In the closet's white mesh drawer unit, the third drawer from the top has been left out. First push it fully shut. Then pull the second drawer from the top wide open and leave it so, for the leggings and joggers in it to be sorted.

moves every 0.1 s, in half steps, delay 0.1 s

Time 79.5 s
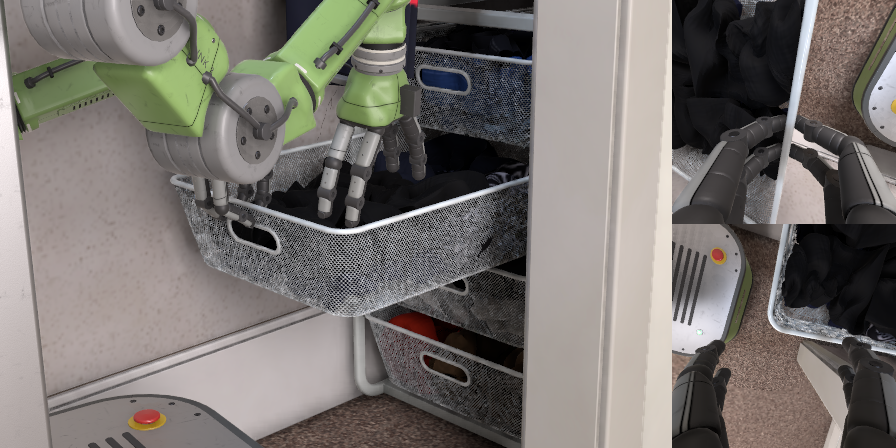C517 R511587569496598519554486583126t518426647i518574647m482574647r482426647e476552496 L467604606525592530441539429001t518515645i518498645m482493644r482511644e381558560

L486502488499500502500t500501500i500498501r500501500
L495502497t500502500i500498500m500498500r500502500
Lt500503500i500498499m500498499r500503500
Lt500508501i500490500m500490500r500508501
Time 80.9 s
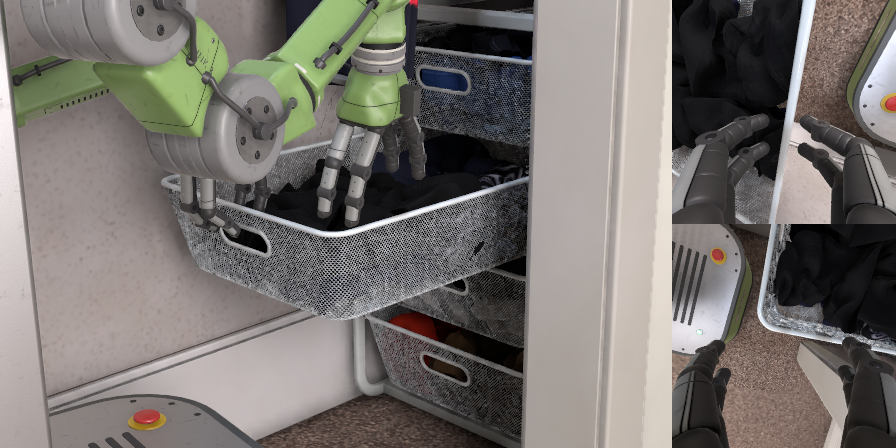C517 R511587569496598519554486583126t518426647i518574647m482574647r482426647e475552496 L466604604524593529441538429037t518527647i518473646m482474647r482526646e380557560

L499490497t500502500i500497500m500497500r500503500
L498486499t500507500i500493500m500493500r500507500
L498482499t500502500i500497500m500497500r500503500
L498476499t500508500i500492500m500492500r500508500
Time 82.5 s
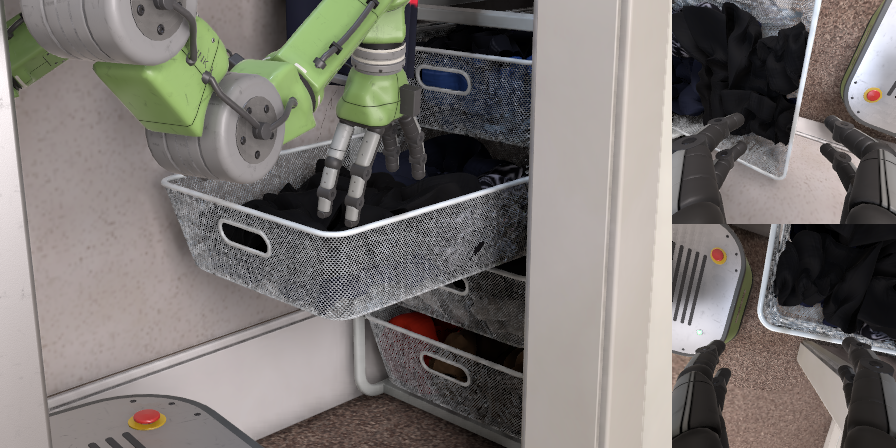C517 R511586569496598519554486583126t518426647i518574647m482574647r482426647e475552496 L463581602524593529441538429090t518553647i518447647m482447647r482553647e381553562

hold
hold
hold
hold
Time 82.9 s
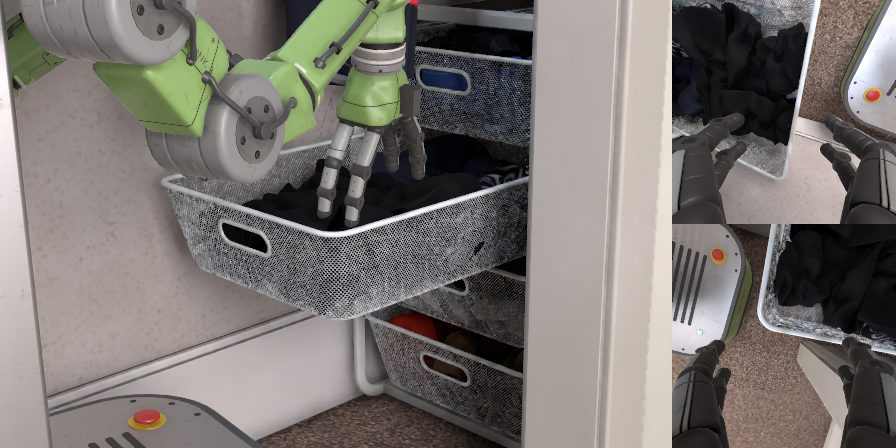C517 R511586569496598519554486583126t518426647i518574647m482574647r482426647e475552496 L463581602524593529441538429090t518553647i518447647m482447647r482553647e381553563

hold
hold
hold
hold
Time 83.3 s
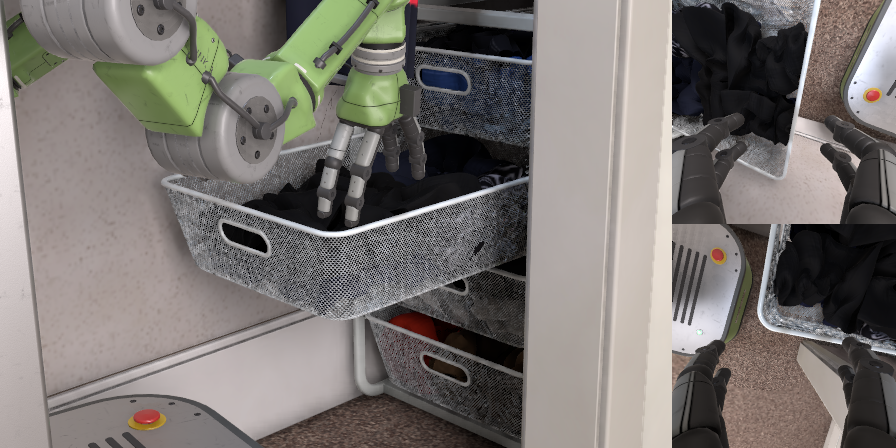C517 R511586569496598519554486583126t518426647i518574647m482574647r482426647e475552496 L463581602524593529441538429090t518553647i518447647m482447647r482553647e381553563

hold
hold
hold
hold
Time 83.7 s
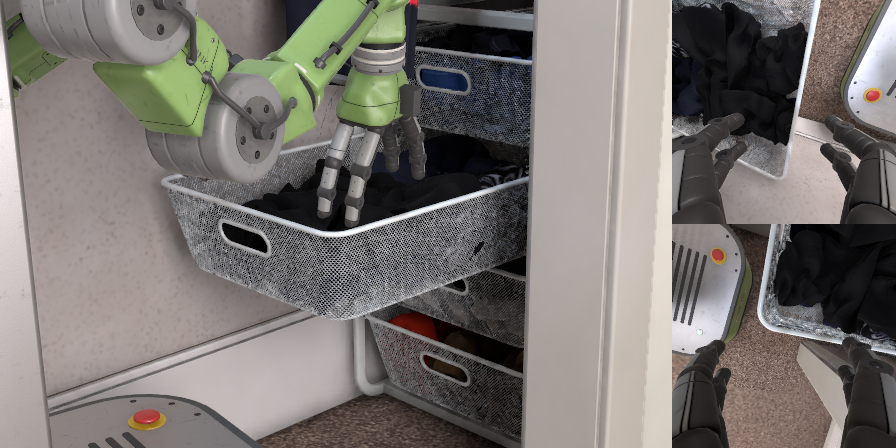C517 R511586569496598519554486583126t518426647i518574647m482574647r482426647e475552496 L463581602524593529441538429090t518553647i518447647m482447647r482553647e381553563

done
